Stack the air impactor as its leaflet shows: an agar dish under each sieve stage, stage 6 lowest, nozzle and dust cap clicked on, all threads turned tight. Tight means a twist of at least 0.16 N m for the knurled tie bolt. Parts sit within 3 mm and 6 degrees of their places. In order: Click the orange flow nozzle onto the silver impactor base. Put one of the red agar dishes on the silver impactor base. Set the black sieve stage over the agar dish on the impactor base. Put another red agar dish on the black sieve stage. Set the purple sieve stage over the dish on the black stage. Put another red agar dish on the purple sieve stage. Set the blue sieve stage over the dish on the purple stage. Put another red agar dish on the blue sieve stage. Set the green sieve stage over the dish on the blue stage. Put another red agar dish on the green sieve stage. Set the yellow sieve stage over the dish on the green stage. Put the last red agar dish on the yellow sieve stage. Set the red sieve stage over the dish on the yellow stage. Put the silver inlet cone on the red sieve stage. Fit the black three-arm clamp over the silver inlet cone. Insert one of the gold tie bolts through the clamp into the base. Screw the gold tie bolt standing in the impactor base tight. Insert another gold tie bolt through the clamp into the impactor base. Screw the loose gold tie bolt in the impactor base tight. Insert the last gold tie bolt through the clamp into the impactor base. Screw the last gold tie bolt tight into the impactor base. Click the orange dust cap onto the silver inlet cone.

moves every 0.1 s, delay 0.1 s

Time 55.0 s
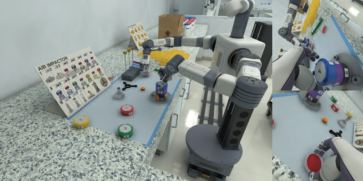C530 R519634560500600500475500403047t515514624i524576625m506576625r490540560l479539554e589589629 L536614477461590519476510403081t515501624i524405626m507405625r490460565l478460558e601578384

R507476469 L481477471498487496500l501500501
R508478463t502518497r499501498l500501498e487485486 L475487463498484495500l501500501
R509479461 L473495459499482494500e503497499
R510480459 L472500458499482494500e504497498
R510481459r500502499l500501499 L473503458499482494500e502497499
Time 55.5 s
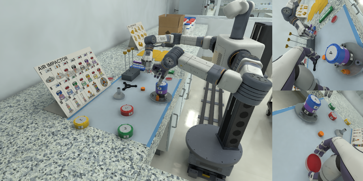C530 R522622544500600500475500403047t515514624i524576625m506576625r490541557l479540552e584582623 L526605461466594508500509400081t515501624i524405626m507405625r490460566l479461559e603575384

R510484459 L473508459499482494500e500500500
R510484458 L472508458499482494500e496499502
R510485457 L472509459500482494500e494500503
R510486457 L472511459501482494500e492501504
R510486457 L473513459501482494500e493501504
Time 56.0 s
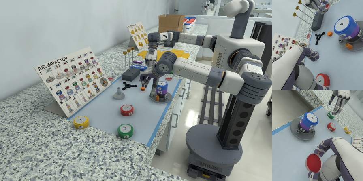C530 R527613521500600500475500403047t515514624i524576625m506576625r490543556l478541551e576575612 L511608439476597498533506406081t515501624i524405626m507405625r490460566l479461559e602574384

R510487457e488493469 L473514459501482495500e491500505
R511488456e489494468 L473515459501482495500
R511489457e491492468 L473515459501483495500
R510490457e492488465 L474517460502482495500
R510493458 L475519461503482495500
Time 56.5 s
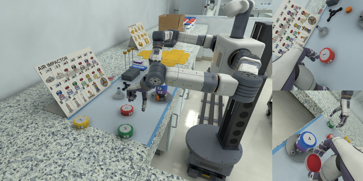C530 R532606498500600500475500403047t515514624i524576625m506576625r490543556l478541551e570570595 L497615418488599495562503422081t515501624i524405626m507405625r490460566l479461559e595574388

R510495461 L477520464503482495500
R508497467 L480519470503482496500
R506501474 L484518478503484496500
R504505483 L490515486502488498500
R503506491 L494511493501492499500
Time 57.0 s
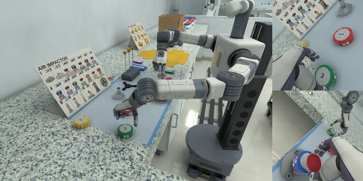C530 R536604479500600500475500403047t515514624i524576625m506576625r490543556l478541551e567567579 L486625401499600499584500445081t515501624i524405626m507405625r490460566l479461559e586578395

R501503497
hold
hold
L500500500
R499504500 L500505499
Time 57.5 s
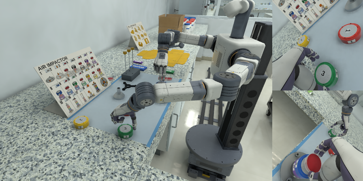C530 R537606477500600500475500403047t515514624i524576625m506576625r490543556l478541551e567568577 L485628399500600500587500451081t515501624i524405626m507405625r490460566l479461559e585579396

R499511500 L500512499
R499515501 L500517500
R499514501 L500516500
R500510500 L500512500
R500507500e500499500 L500508500
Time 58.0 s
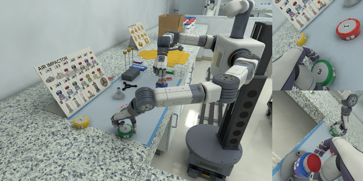C530 R536611477500600500475500403047t515514624i524576625m506576625r490543556l478541551e567571578 L485634399500600500587500451081t515501624i524405626m507405625r490460566l479461559e585581396

R500505500e500499500 L500506500
R500503500
hold
hold
Rt501509499i500495499m500496499 Lt500494500i500510500m500510500
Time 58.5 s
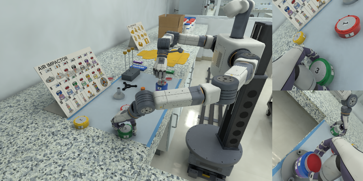C530 R536613477500600500475500403047t515514624i524576625m506576625r490543556l478541551e567571578 L485637398500600500587500451081t515501624i524405626m507405625r490460566l479461559e584583396

R500500500t500499500i500499500m500499500
R500499500t500498500i500502500m500502500 Lt500495500i500504500m500505500
Rt500496500i500504500m500504500 Lt500499500
R500498500t500494500i500509500m500510500r500499502l500499501 Lt500492501i500502500m500503500r500500499
Rt500495500m500508500r500497503l501498505 Lt500486500i500506500m500507499r500500497l500500497
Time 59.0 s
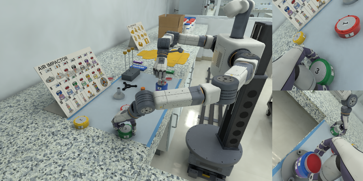C530 R536613477500600500475500403054t515510624i524579625m506579625r490543556l478541551e567571578 L485637398500600500587500451070t515497624i524412626m507412625r490460566l479461559e584583396

R500498500t500498500r500498506l500499504 Lt500481500i499509500m500509499
R500498500t500501500m500501500r500499504l500499503 L500498501r500500497
R500495501r500500503l500500502 L501491501t501482499i499509500m500510499r500500497l501499498
R500492502r500500502 L502483503500502500500l501499498
R499487504500501500500r500500502l501500502 L507476511500506500500r500500497l501499498
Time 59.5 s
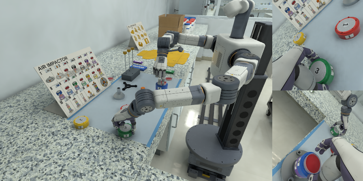C530 R536611477500600500475500403063t515508624i524586625m506586625r490540562l478539556e567571578 L485634399500600500587500451066t515494625i524413626m507413625r490460562l479460555e585582396

R498485507500503500500r500500502 L513473521500510500500r500500497l500500498e511485492
R497482511500504500500r500500502l500500502 L519472530500513500500
R497481514500504500500r500500502l500500502 L524474537500514500500r500499497l500500498
R496480516500503500500r500500502 L526477541500515500500
R495479518500503500500 L526478542501515499500
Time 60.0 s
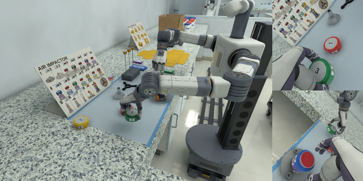C530 R535602482500600500470500405063t515508624i524586625m506586625r490540565l478539559e568567581 L494621413499600499575500434066t515494625i524413626m507413625r490459558l479459552e591576391

R495479519500504500500e505486515 L526481543501515499500r500499499l500499499
R495479520500504500500 L526482543500515499500
R496479521500503500500 L527483544500516500500e506494497
R495479521501503500500 L527484544501516500500r499498499e503493499
R494479521501504500500 L527485544501515499500
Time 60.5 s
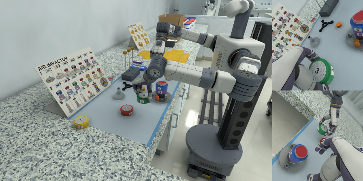C530 R533591493500600500464500407063t515508624i524586625m506586625r490540566l478539559e570561589 L509611435499600499554500416066t515494625i524413626m507413625r490458556l478458551e596573388

R494480521500504500500 L528486545501515499500
R495481521500504499500 L528487545500515499500
R496483520500504499500 L528489545500515500500
R495485518500504500500 L527490545501515500500e492494506
R496487516500503500500 L527493544501515499500e491493507
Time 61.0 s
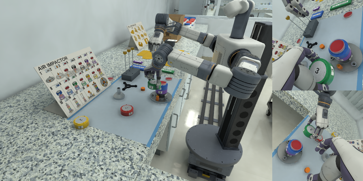C530 R530581504500600500457500410063t515508624i524586625m506586625r490540566l478539559e573557596 L524605458499600500529500404066t515494625i524413626m507413625r490457556l478458551e594571389

R496490514500503500500 L525496540500516499500
R497492511500504500500 L521500534500515500500
R497495509 L515504524501512500500
R498498507501502500500 L510508515501509499500
L504506507
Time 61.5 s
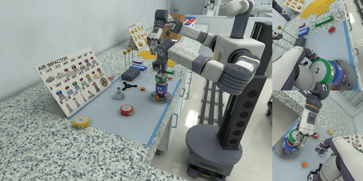C530 R529577510500600500453500412063t515508624i524586625m506586625r490540566l478539559e575555600 L535605476500600500504500400066t515494625i524413626m507413625r490457556l478458551e589570393

R500500501
L500499500500500500500
hold
hold
hold
L501507500
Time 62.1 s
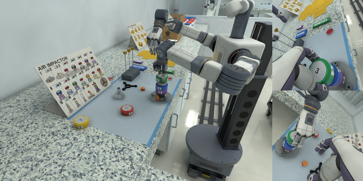C530 R529577511500600500452501412063t515508624i524586625m506586625r490540566l478539559e575554601 L536606477500600500501500400066t515494625i524413626m507413625r490457556l478458551e588570394

L502513500
L502514500
L500511500
L500508500
L500505501
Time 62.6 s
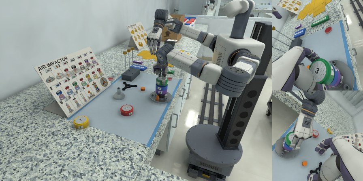C530 R529577511500600500452501412063t515508624i524586625m506586625r490540566l478539559e575554601 L537611477500600500502500400066t515494625i524413626m507413625r490457556l478458551e588572393

L500503500
L500502500
L500501500
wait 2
Lt500491500i500504500m500505500
Lt500499500i500500501m500501500
Lt500502500i500498500m500498500
Lt500504500i500496500m500496500
L500501500t500506500i500493499m500492500r500501502l500501501
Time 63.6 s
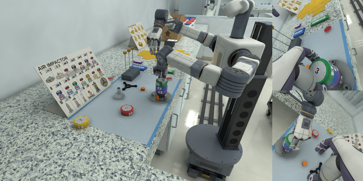C530 R529577511500600500452501412063t515508624i524586625m506586625r490540566l478539559e575554601 L537613477500600500502500400069t515496624i524412626m507412625r490457556l478458551e588573393

Lr501503503l500500503
Lt500502500m500496500r500501505l500501503
Lr500501503l501502506
L500495500r500500502
L500487500r500499504l500500503e501492500
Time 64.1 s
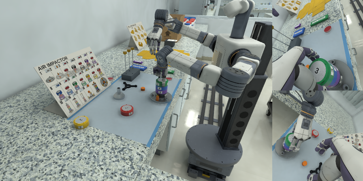C530 R529577511500600500452501412063t515508624i524586625m506586625r490540566l478539559e575554601 L537613477500600500502500400082t515502624i524405625m507405625r490459560l478460555e588573393

L498479499500499500500r500499504l500500502
L495476496500496500500r500500502
L489475493500491500500r500501501
L484474489500486500500r500501501
L479473487500482500500
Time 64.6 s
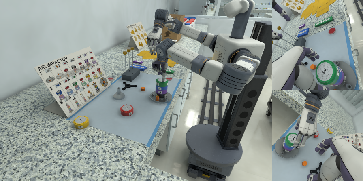C530 R529577511500600500452501412063t515508624i524586625m506586625r490540566l478539559e575554601 L534603476500600500508500400082t515501625i524405625m507405625r490459564l478461559e588569394

L478475485500481500500r500501501
L476476485500481500500e502485502
L475476484500481500500r500500501e501485503
L475476484499481501500
L475478484499481501500
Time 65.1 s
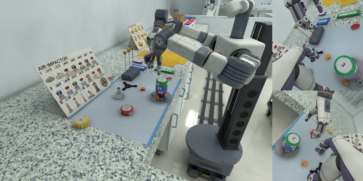C530 R529577511500600500452501412063t515508624i524586625m506586625r490540566l478539559e575554601 L522589468501600501541500409082t515501625i524405625m507405625r490460566l478461559e589562394

L476480484500481500500
L477482485500481500500
L479484487499481501500
L482487489499481501500
L485491490500483500500
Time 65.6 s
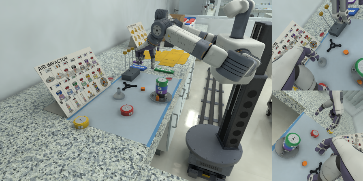C530 R529577511500600500452501412063t515508624i524586625m506586625r490540566l478539559e575554601 L510579460500600500569500428082t515501625i524405625m507405625r490460566l478461559e588557397

L489496493500487500500
L493500495500492501500
hold
hold
hold
